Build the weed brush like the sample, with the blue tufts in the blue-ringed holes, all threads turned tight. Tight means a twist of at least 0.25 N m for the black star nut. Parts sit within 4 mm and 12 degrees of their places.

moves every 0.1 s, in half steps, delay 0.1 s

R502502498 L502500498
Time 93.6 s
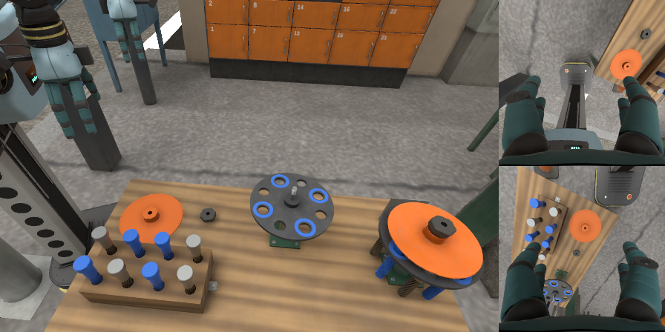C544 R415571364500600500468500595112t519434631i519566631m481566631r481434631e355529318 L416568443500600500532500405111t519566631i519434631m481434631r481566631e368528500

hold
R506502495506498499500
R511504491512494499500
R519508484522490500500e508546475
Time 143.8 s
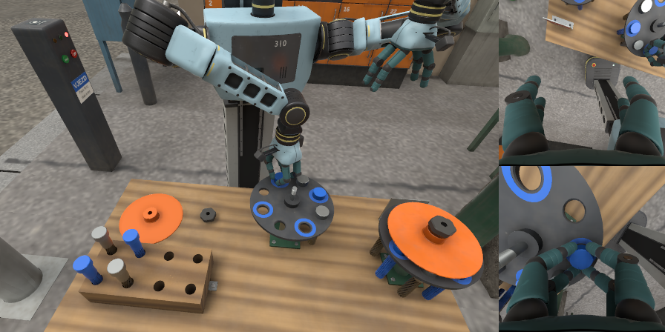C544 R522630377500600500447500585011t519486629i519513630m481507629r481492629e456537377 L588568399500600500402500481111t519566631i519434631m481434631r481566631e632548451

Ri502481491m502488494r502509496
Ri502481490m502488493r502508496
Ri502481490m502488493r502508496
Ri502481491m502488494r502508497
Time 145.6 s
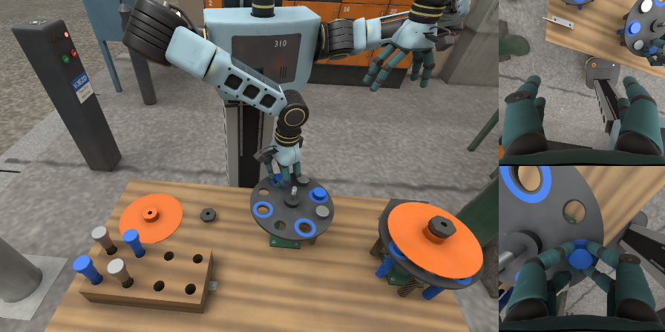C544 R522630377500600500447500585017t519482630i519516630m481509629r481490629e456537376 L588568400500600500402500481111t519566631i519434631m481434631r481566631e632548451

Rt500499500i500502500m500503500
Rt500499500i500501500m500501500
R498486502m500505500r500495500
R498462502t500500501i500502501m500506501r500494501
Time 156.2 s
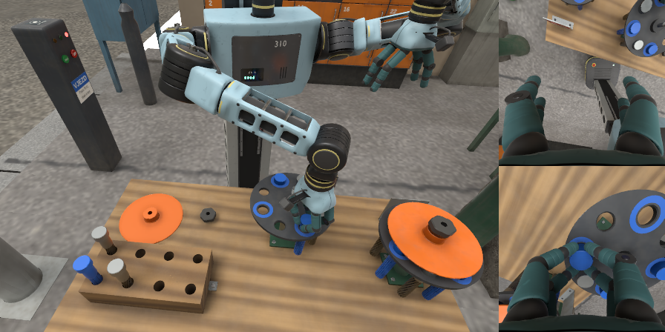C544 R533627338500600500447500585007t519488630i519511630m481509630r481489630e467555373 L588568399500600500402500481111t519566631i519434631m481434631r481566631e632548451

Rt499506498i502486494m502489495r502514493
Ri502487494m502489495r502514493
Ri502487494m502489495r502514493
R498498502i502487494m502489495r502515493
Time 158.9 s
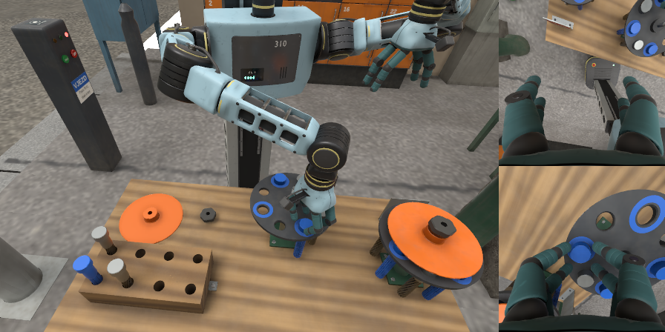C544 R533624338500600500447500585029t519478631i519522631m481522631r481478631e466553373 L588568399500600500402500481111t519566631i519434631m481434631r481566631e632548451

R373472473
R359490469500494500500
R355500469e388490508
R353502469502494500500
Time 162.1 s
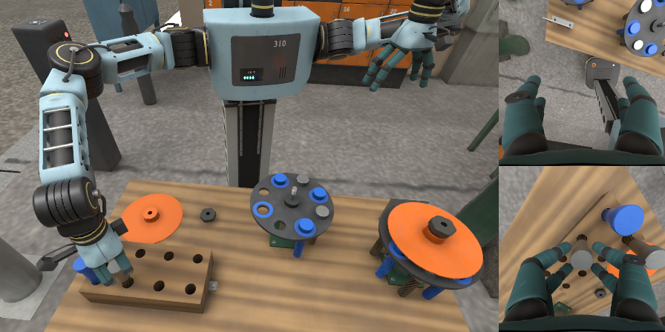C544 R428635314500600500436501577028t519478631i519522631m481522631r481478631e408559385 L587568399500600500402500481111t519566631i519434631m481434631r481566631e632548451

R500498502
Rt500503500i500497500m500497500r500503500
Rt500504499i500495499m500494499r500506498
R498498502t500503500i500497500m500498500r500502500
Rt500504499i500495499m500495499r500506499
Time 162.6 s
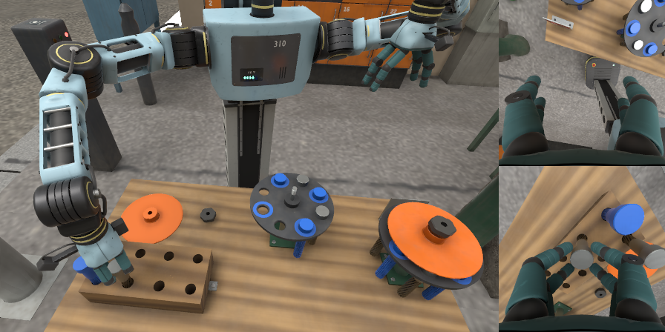C544 R429635314500600500436501577023t519481631i519519630m481519631r481481631e408559385 L587568399500600500402500481111t519566631i519434631m481434631r481566631e632548451

Rt500503500i500498500m500497500r500502500
Rt500504500i500497500m500496500r500504500
R500498502t500504501i500497501m500496501r500504501
Rt500502501i500497501
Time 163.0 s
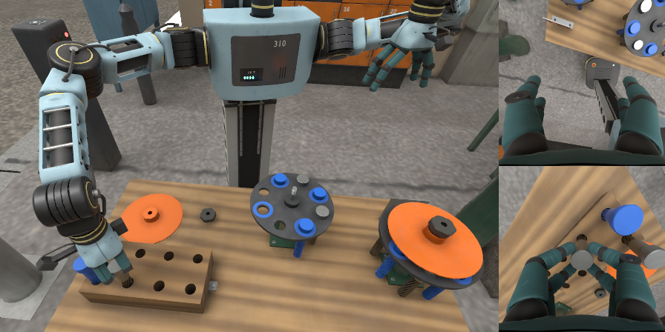C544 R428635314500600500436501577016t519484631i519516630m481515631r481485631e408559385 L587568399500600500402500481111t519566631i519434631m481434631r481566631e632548451

Rt500499500i500499500m500496500r500504500
Rt500506497i500493497m500492496r500508496
Rt500512494i500485493m500484492r500515492
Rt500515493i500479490m500479489r500521489
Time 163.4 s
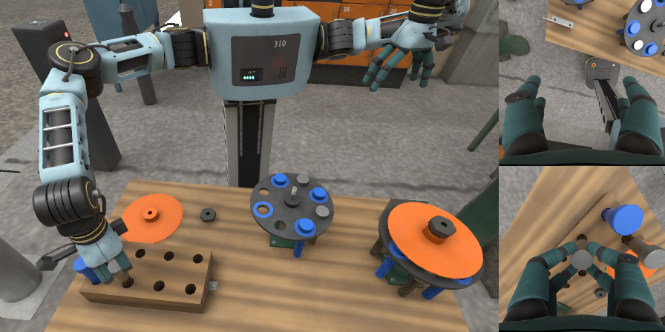C544 R428635314500600500436501577012t519486631i519514630m481512631r481488631e408559385 L587568399500600500402500481111t519566631i519434631m481434631r481566631e632548451

hold
R500484502m500482491r500518491
R500460502
R500428502
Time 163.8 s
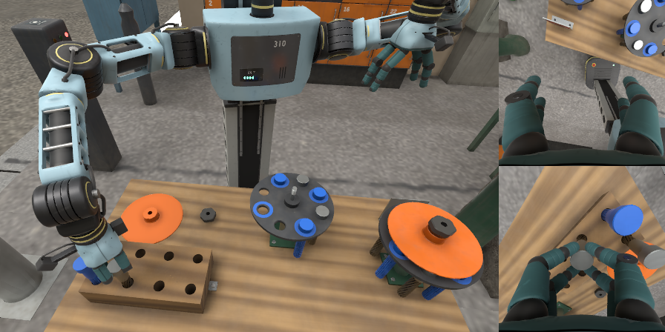C544 R428634314500600500436501577007t520489629i519512630m481510629r481490629e408559385 L587568399500600500402500481111t519566631i519434631m481434631r481566631e632548451

R500394504
R509374509
R526366520502498500500e499454512
R551382535e499452514
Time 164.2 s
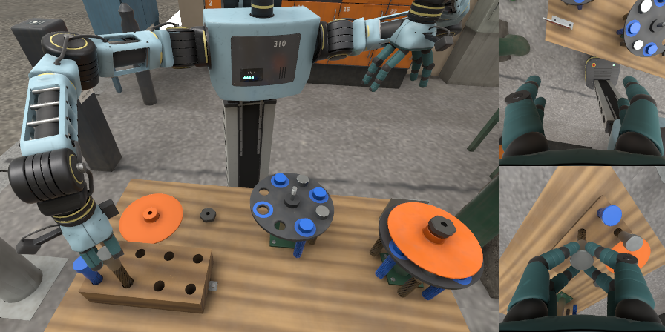C544 R429618314501600499436501577007t520489629i519512630m481510629r481490629e406555387 L587568399500600500402500481111t519566631i519434631m481434631r481566631e632548451

R579408553502496500500
R601436567500494500500
R613456576500494500500
R618466582500494500500
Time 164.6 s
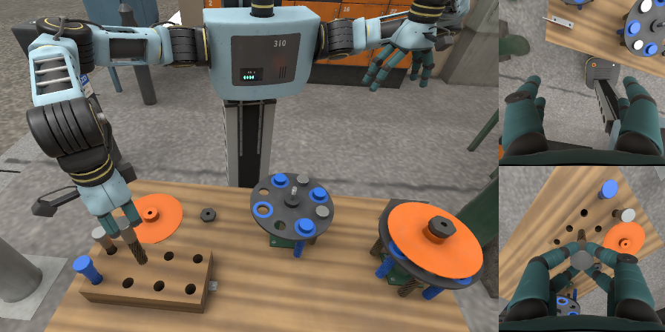C544 R441604322500600499434501575007t520489629i519512630m481510629r481490629e405548390 L587568399500600500402500481111t519566631i519434631m481434631r481566631e632548451

R620470583502494500500
R620470583502494500500e523472492
R622470581e533468487
R622472581502494500500e543464482
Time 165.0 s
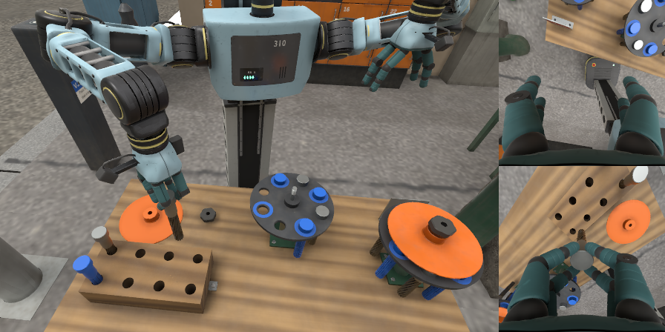C544 R461599335500600499432500573007t520489629i519512630m481510629r481490629e406545390 L587568399500600500402500481111t519566631i519434631m481434631r481566631e632548451

R622472583e548466480
R620472583502494498500e554466477
R620472583502494498500e562464476
R620472581502494498500e570462477
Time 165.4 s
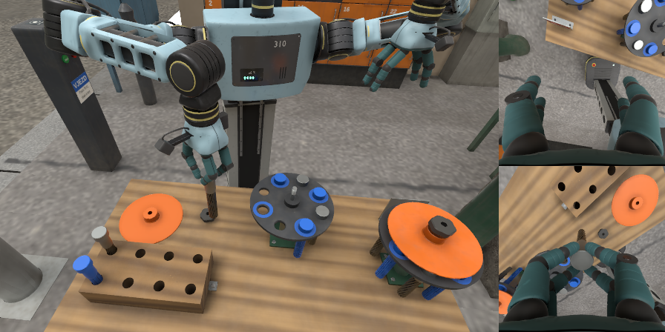C544 R480594347500600500430500571007t520489629i519512630m481510629r481490629e413539387 L587568399500600500402500481111t519566631i519434631m481434631r481566631e632548451

R622472581502494498500
R620474581500494498500
R614480578500494498500
R595492568
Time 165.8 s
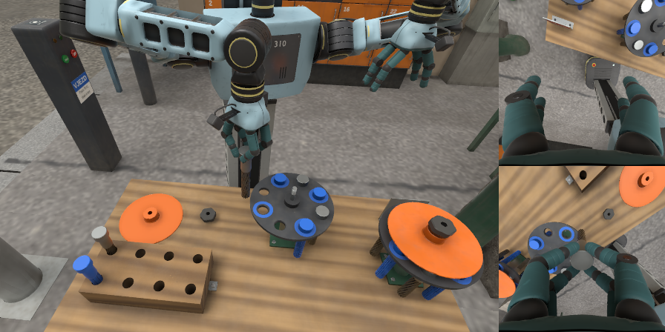C544 R500590360500600499428500569007t520489629i519512630m481510629r481490629e425533384 L587568399500600500402500481111t519566631i519434631m481434631r481566631e632548451

R562512544
R530524525
hold
hold
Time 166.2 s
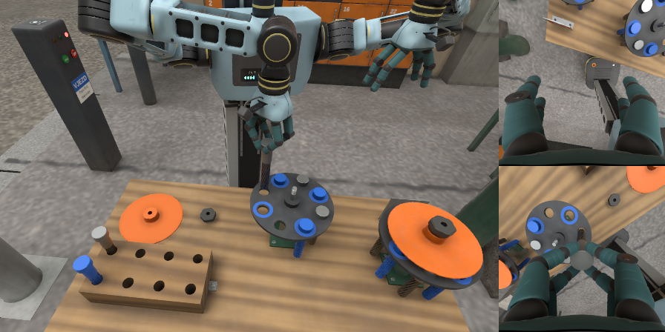C544 R510592366500600499427500568007t520489629i519512630m481510629r481490629e434531382 L588568400500600500402500481111t519566631i519434631m481434631r481566631e632548451

hold
hold
hold
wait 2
R496500500
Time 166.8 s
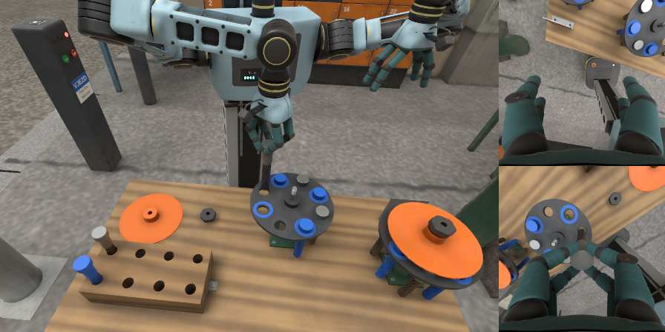C544 R510593367501600500427501568007t520489629i519512630m481510629r481490629e435531381 L587568399500600500402500481111t519566631i519434631m481434631r481566631e632548451

hold
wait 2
R496508504
R494520505
R494536505
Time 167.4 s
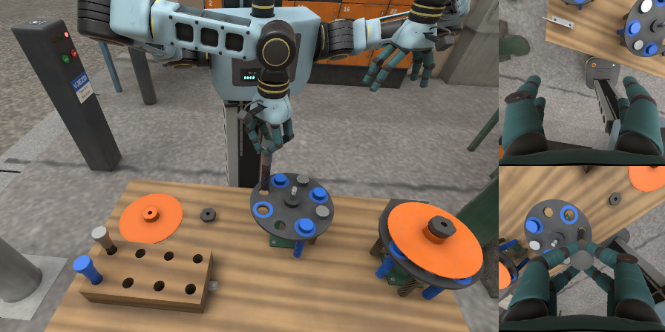C544 R510593367501600500427501568007t520489629i519512630m481510629r481490629e434531381 L587568399500600500402500481111t519566631i519434631m481434631r481566631e632548451

R496550502
R498572502e509522485
R500594502e514528483
R500610500e518536478
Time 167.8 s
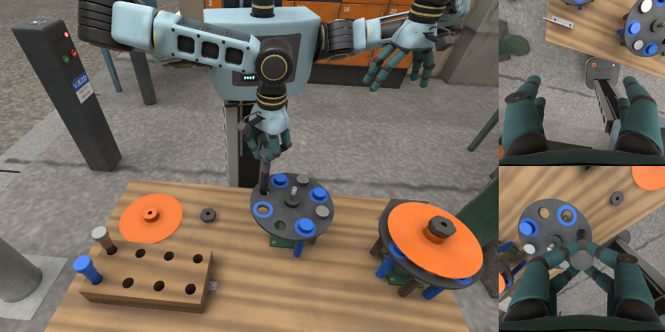C544 R509601367501600500427501568007t520489629i519512630m481510629r481490629e435534380 L587568399500600500402500481111t519566631i519434631m481434631r481566631e632548451

R500616500500500500500e520542476
R498606500e520542478
R498592502e518536482
R498568502
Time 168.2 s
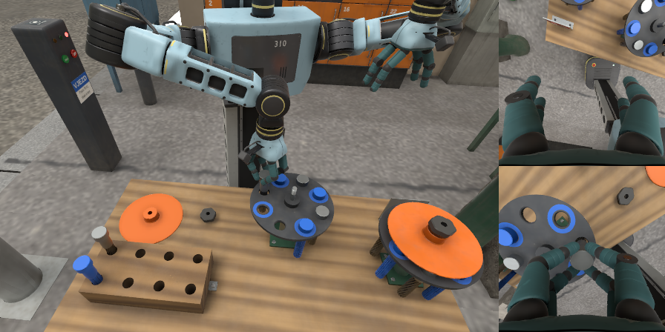C544 R510620366500600500427500568006t520489629i519512630m481510629r481490629e438540376 L587568399500600500402500481111t519566631i519434631m481434631r481566631e632548451

R498550502
R498528502
hold
hold
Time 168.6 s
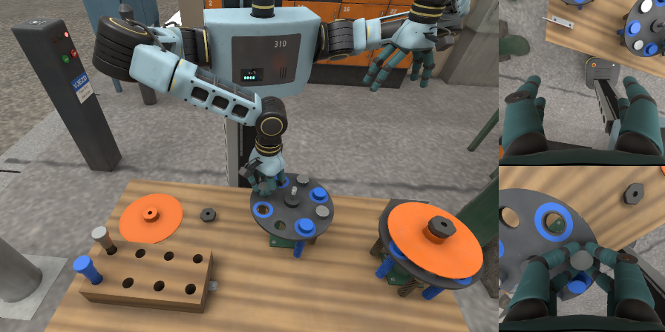C544 R510630366500600500427500568006t520490629i519512630m481510629r481490629e440544374 L587568399500600500402500481111t519566631i519434631m481434631r481566631e632548451

hold
hold
R498500502t499509497i500485493m500485493r500515493
Rt499501499i500494497m500495497r500505497
Rt499492502i500506501m500508501r500493501
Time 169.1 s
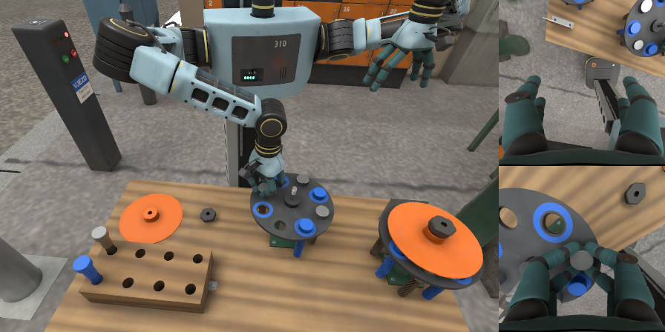C544 R510630366500600500427500568006t520490629i519512630m481510629r481490629e440544374 L587568399500600500402500481111t519566631i519434631m481434631r481566631e632548451

Rt499489502i500510502m500512502r500489502
Rt499489502i500511502m500513502r500488502
Rt499491501i500510501m500511501r500490501
Rm500508501r500492501
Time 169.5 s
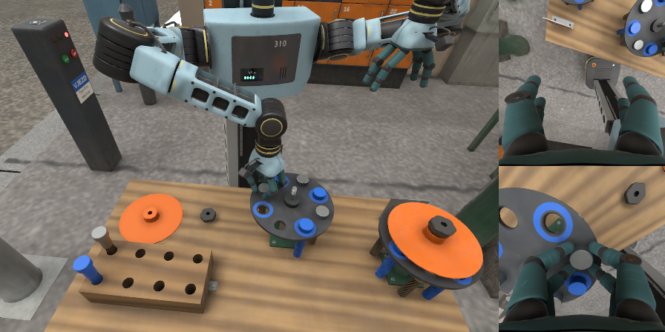C544 R510630367500600500427500568023t519480631i519519631m481519631r481481631e440544374 L587568400500600500402500481111t519566631i519434631m481434631r481566631e632548451

Rt500499500i500505500r500495500
R496488500t500501500i500500499m500501500r500500499
R496464500t500508498i500488497m500489497r500512497
R480442496500502500500t500513496i500479494m500480494r500521494
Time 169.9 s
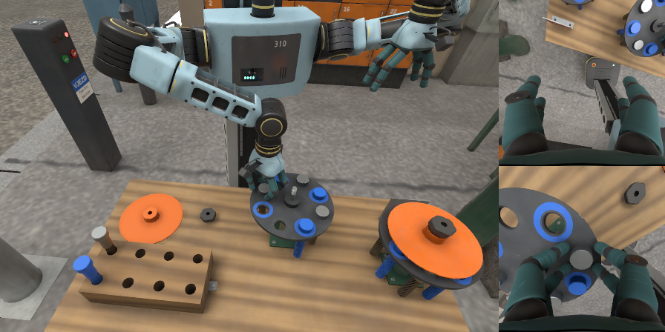C544 R510630367500600500427500568033t518476631i519525631m481525631r481475631e440544374 L588568399500600500402500481111t519566631i519434631m481434631r481566631e632548451

R451432486500506500500t500515495i500477492m500477492r500523492
R418444477500512500500t500495501i500507502m500506502r500493502
R388466466500516500500
R372486462500520500500t500490503
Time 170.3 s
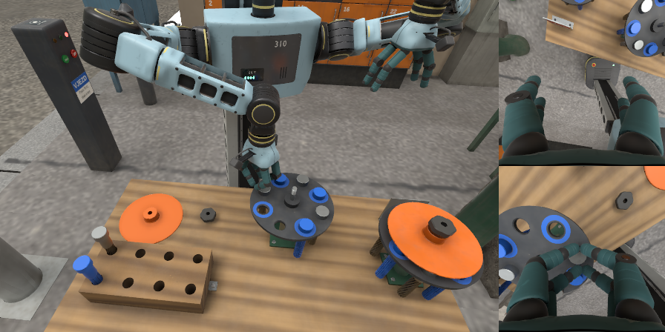C544 R504620364500600500429501570003t518488628i519507626m481508627r481492627e432541377 L588568400500600500402500481111t519566631i519434631m481434631r481566631e632548451

R364498458500520500500i500507502e394512550
R364502458500520502500e400518553
R364504458500520502500
R364504458500522502500e411546556
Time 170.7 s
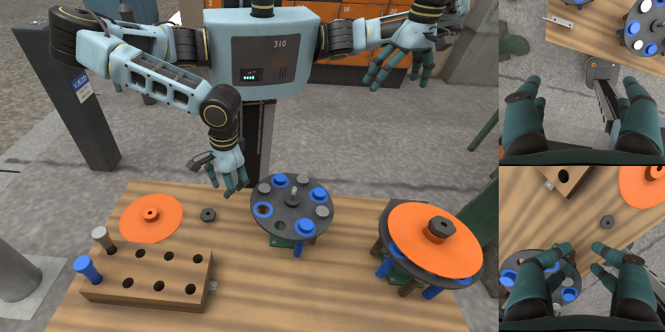C544 R483619357501600500437501577027t518478631i519521631m481521631r481479631e414543385 L587568399500600500402500481111t519566631i519434631m481434631r481566631e632548451

R362504458500522502500e417548560
R360504459500522502500e429548559
R360504459500520502500e437554558
R361504456500520502500e449548553
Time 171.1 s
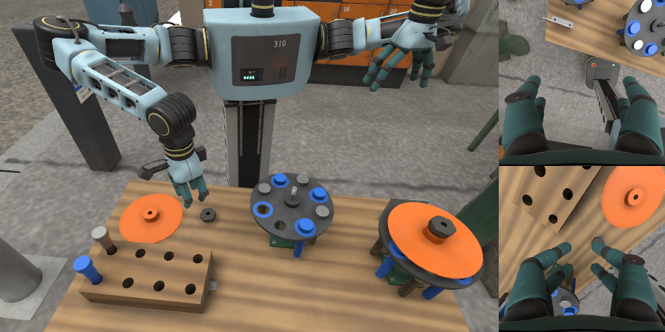C544 R461619350501600500446501584027t518478631i519522631m481521631r481478631e400550395 L587568399500600500402500481111t519566631i519434631m481434631r481566631e632548451

R362504458500522502500e460536548
R360504459500522504500e470528541
R362502458500522504500e475522536
R362506458500522502500e482516528
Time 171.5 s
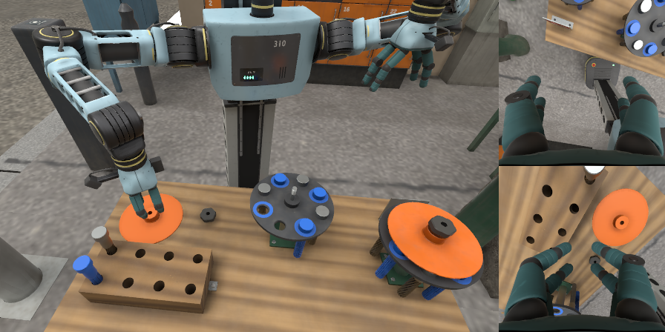C544 R439620343502600500457501590027t518478631i519522631m481521631r481478631e392557404 L587568399500600500402500481111t519566631i519434631m481434631r481566631e632548451

R364514458500520502500
R382534465498518502500
R415560476
R451574486498508504500
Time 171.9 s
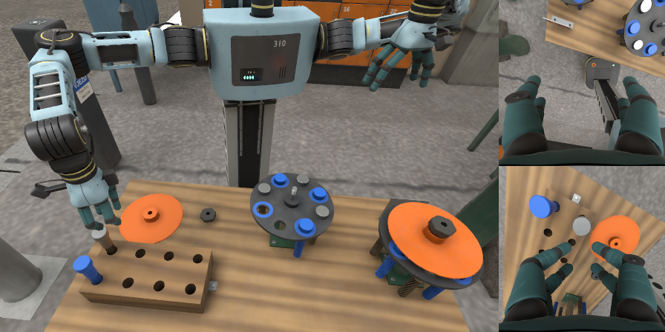C544 R418622336502600501467500594027t518478631i519522631m481521631r481478631e390559407 L587568399500600500402500481111t519566631i519434631m481434631r481566631e632548451

R475570494
R492552499
hold
R500512502
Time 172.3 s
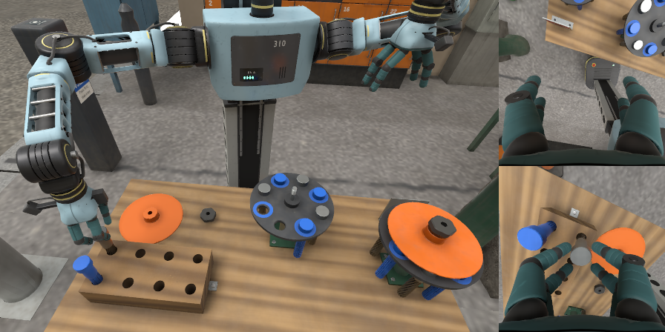C544 R411633334500600500470500596027t518478631i519522631m481521631r481478631e390561406 L587568399500600500402500481111t519566631i519434631m481434631r481566631e632548451

hold
hold
hold
hold
hold
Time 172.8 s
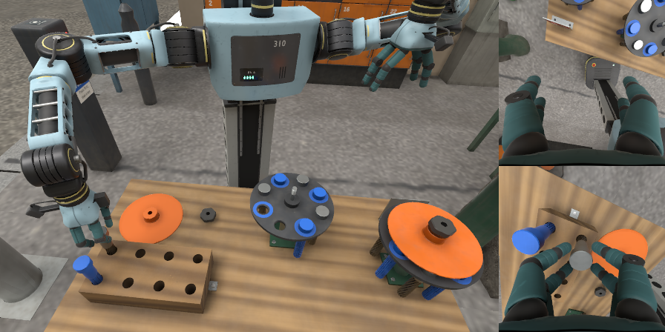C544 R411635334500600500471500596027t518478631i519522631m481521631r481478631e390561406 L587568399500600500402500481111t519566631i519434631m481434631r481566631e632548451

R502498502
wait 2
R502496502t500501500i500497500m500497500r500503500
Rt500505499i500491498m500491498r500509498
R502496502t500510500i500490500m500490500r500510500
Rt500503500i500496499m500495499r500504499
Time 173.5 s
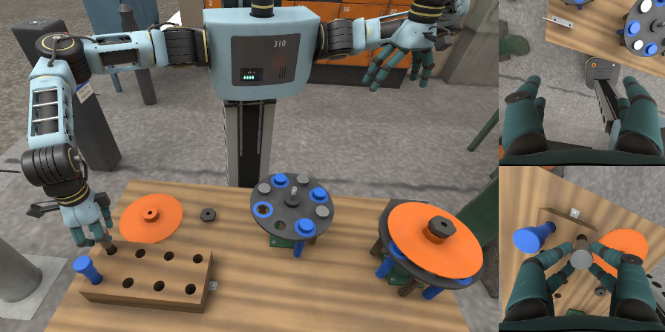C544 R412635334500600500471500596020t518481630i519517630m481517630r481483630e390561406 L587568399500600500402500481111t519566631i519434631m481434631r481566631e632548451

Rt500507498i500489496m500489496r500511496
Rt500511495i500482491m500482491r500518492
Rt500510495i500485493m500485493r500515493
R500492502t500507498i500489496m500493497r500508497
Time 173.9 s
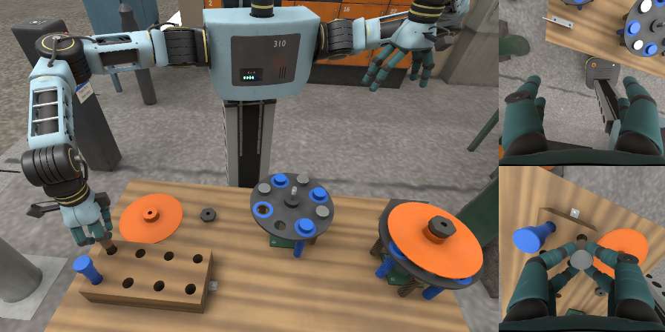C544 R412635334500600500471500596011t518486630i519512629m481510629r481489629e390561406 L587568399500600500402500481111t519566631i519434631m481434631r481566631e632548451

R500472504t500506498
R500444502
R502408502i500489495
R504382504
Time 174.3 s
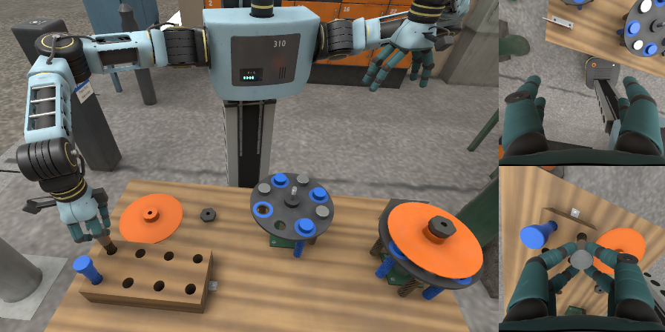C544 R412630334500600500471500596011t519486630i519512630m481510629r481489629e390561406 L587568399500600500402500481111t519566631i519434631m481434631r481566631e632548451

R520370504500502500500t500507497i500487494m500491496r500510495
R545374506500506500500t500509496i500485493m500489495r500513494
R579398507502510500500t499510496i500483492m500487494r500515493
R609426508502514500500i500484492m500485492r500515492
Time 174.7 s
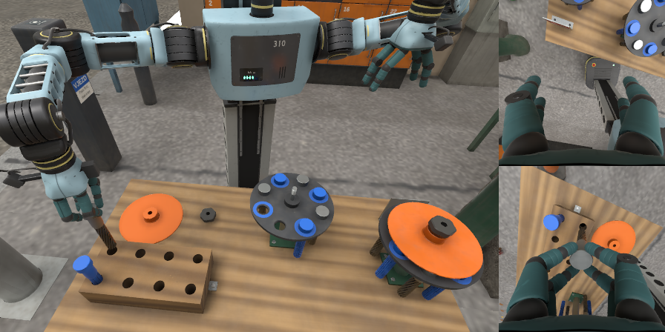C544 R416610334500600499472501596008t519487629i519512629m481510629r481489629e390558407 L587568399500600500402500481111t519566631i519434631m481434631r481566631e632548451

R629450508502518500500
R637464509500520500500m500486493
R640470511500520498500
R642474511500520498500
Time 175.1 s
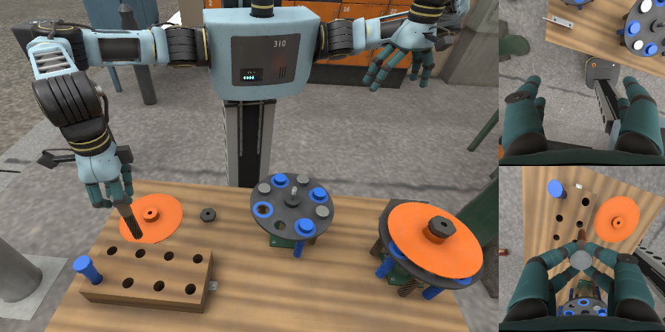C544 R436602335500600500482500598008t519487629i519511629m481509628r481489629e394553401 L587568399500600500402500481111t519566631i519434631m481434631r481566631e632548451

R642474511500520498500e561460444
R642476511500520498500e571458441
R644474511500520498500e577460443
R644474511500520498500e585462444
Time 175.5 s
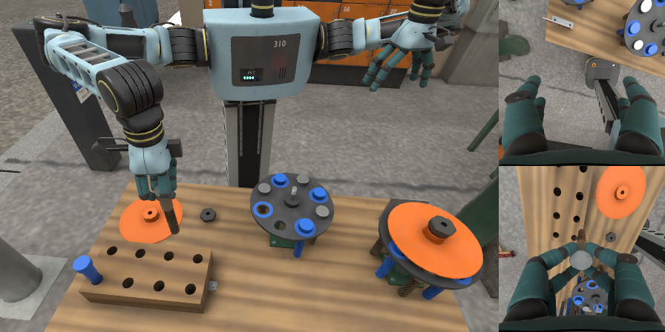C544 R458598336500600500493500600008t519487629i519511629m481509628r481489629e403547392 L587568399500600500402500481111t519566631i519434631m481434631r481566631e632548451

R642474511500520498500e592464447
R642474511500520498500
R642474511500520498500
R642474511500520498500
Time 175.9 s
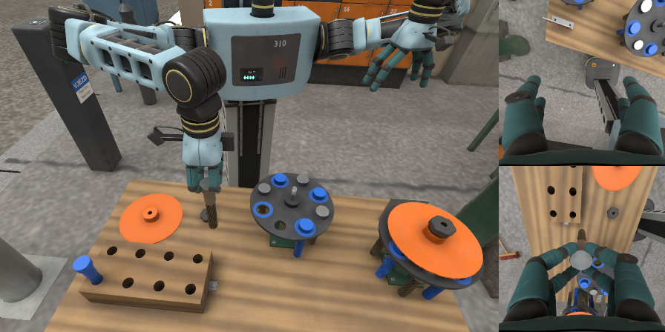C544 R481594338500600500504500600008t519487629i519511629m481509628r481489629e417541384 L587568399500600500402500481111t519566631i519434631m481434631r481566631e632548451

R641474509500520498500
R641474509500520498500
R635480510500520498500
R623490511500518498500
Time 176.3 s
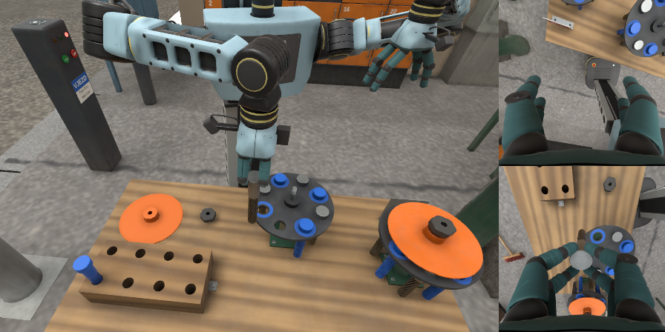C544 R504590339499600500515500599008t519487629i519511629m481509628r481489629e436538378 L587568399500600500402500481111t519566631i519434631m481434631r481566631e632548451

R587508508
R549522506
R516520503
R502512502
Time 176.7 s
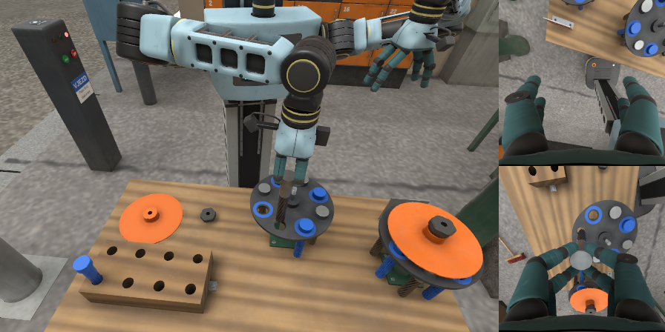C544 R519591340500600500522500598008t519487629i519511629m481509628r481489629e450538376 L588568399500600500402500481111t519566631i519434631m481434631r481566631e632548451

hold
hold
hold
hold
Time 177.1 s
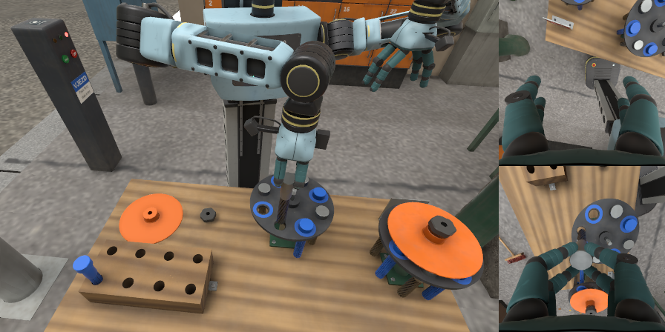C544 R519593340500600500522500598008t519487629i519511629m481509628r481489629e451539376 L587568399500600500402500481111t519566631i519434631m481434631r481566631e632548451

hold
hold
R492498501
hold
hold
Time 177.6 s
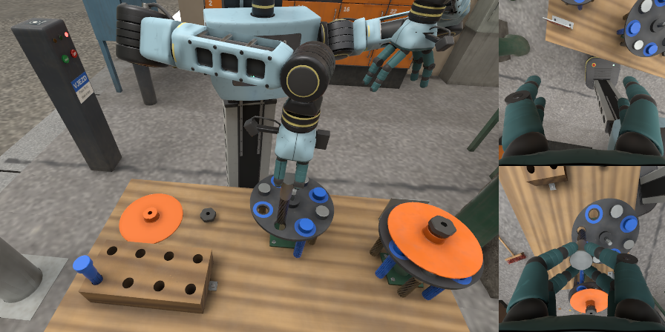C544 R518593340500600500522500598008t519487629i519511629m481509628r481489629e450539376 L588568399500600500402500481111t519566631i519434631m481434631r481566631e632548451

hold
hold
R498508502
R498520502
R496536502e502508496
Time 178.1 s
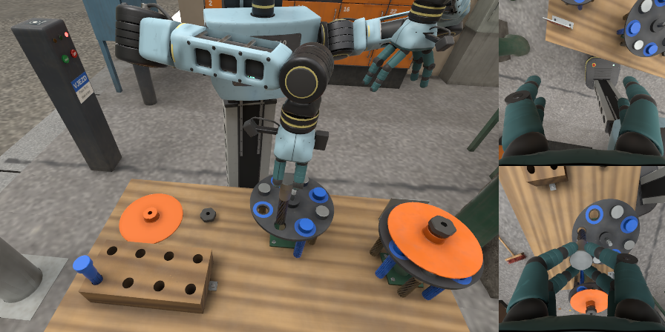C544 R518594340500600500522500598008t519487629i519511629m481509628r481489629e450539375 L588568399500600500402500481111t519566631i519434631m481434631r481566631e632548451

R496550502
R498572502
R498594502
R498610502
